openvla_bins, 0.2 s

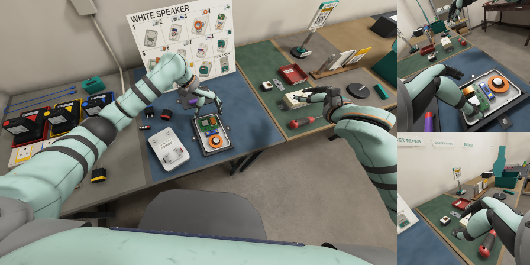R 335 -124 487, -48 -27 84, 79 -55 28, 19, tips 13 17 104, 13 62 106, 5 36 62. L 35 -67 560, 7 82 57, -95 23 -21, 81, tips 13 11 103, 18 -90 104, 3 -89 105. Base. Head 4 54. Camera 539, -1 -47 -88

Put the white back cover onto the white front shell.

118 126 131 128 125 119 62 128 128 128 128 128 128 128 128 128 122 133 125 126 128 124 255 128 128 128 128 128 128 128 128 128 128 128 128 128 128
